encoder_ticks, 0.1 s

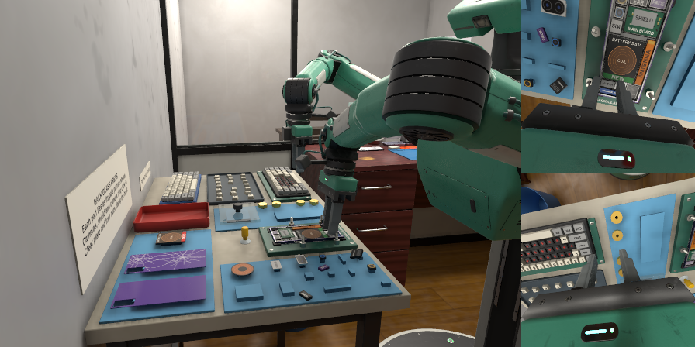R joints 132 51 -123 124 -68 78 -118, 459 -236 117, 0 0 -100, -2 100 0, 36. L joints 110 17 -106 119 95 -79 -79, 442 13 39, 14 10 -98, 3 -99 -10, 26. Torso joints 465. Base. Camera 692 735 377, -12 -95 -27, -99 13 -1
3552,2631,653,3457,1278,2939,703,36,3304,2236,840,3401,3134,1147,1145,26,465,0,0,2048

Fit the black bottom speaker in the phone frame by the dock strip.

3552,2631,653,3457,1278,2939,703,36,3312,2238,849,3400,3146,1139,1140,26,465,0,0,2048
